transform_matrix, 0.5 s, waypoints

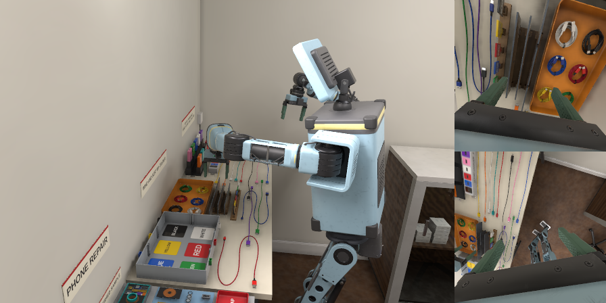R 346 -432 340, 9 15 -98, -63 -76 -17, 110. L 549 45 140, 0 1 -100, 94 35 0, 90. Base. Camera -210 1465 872, 42 -84 -35, -89 -45 3
right matrix: 0.770 -0.631 0.091 0.346 -0.637 -0.756 0.148 -0.432 -0.025 -0.172 -0.985 0.340; gripper: 0.110
left matrix: -0.347 0.938 -0.002 0.549 0.938 0.347 0.006 0.045 0.006 0.000 -1.000 0.140; gripper: 0.090
base: 0.000 0.000 0.000

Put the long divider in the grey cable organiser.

right matrix: 0.770 -0.631 0.091 0.346 -0.637 -0.756 0.148 -0.432 -0.025 -0.172 -0.985 0.341
left matrix: -0.348 0.937 0.006 0.544 0.937 0.348 0.002 0.063 0.000 0.007 -1.000 0.068; gripper: 0.022
